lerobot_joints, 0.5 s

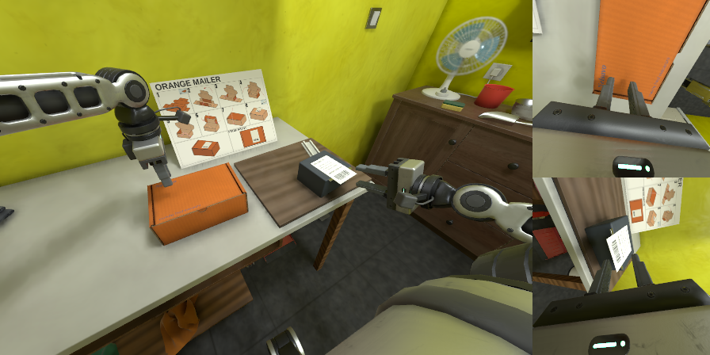R joints 104 134 -124 131 98 -13 -124, 335 -420 122, 91 16 -37, 37 7 93, 36. L joints 103 9 -108 63 109 -82 -37, 534 40 135, 0 0 -100, -100 -3 0, 26. Torso joints 346. Base. Head -26 42. Camera 115 -36 446, 67 -32 -67, -43 -90 0
{"right_j1.pos": 104.0, "right_j2.pos": 134.1, "right_j3.pos": -123.9, "right_j4.pos": 131.4, "right_j5.pos": 98.3, "right_j6.pos": -13.4, "right_j7.pos": -123.9, "right_grip.pos": 33, "left_j1.pos": 102.7, "left_j2.pos": 9.0, "left_j3.pos": -107.9, "left_j4.pos": 63.5, "left_j5.pos": 108.6, "left_j6.pos": -81.8, "left_j7.pos": -37.3, "left_grip.pos": 23, "t1.pos": 345.7, "forward.pos": 0.0, "left.pos": 0.0, "turn_left.pos": 0.0, "pan.pos": -25.7, "tilt.pos": 42.0}

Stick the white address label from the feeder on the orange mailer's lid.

{"right_j1.pos": 106.3, "right_j2.pos": 124.8, "right_j3.pos": -130.0, "right_j4.pos": 127.1, "right_j5.pos": 76.8, "right_j6.pos": -7.3, "right_j7.pos": -101.3, "right_grip.pos": 33, "left_j1.pos": 102.7, "left_j2.pos": 9.0, "left_j3.pos": -107.9, "left_j4.pos": 63.5, "left_j5.pos": 108.6, "left_j6.pos": -81.8, "left_j7.pos": -37.3, "left_grip.pos": 23, "t1.pos": 345.4, "forward.pos": 0.0, "left.pos": 0.0, "turn_left.pos": 0.0, "pan.pos": -25.7, "tilt.pos": 42.0}
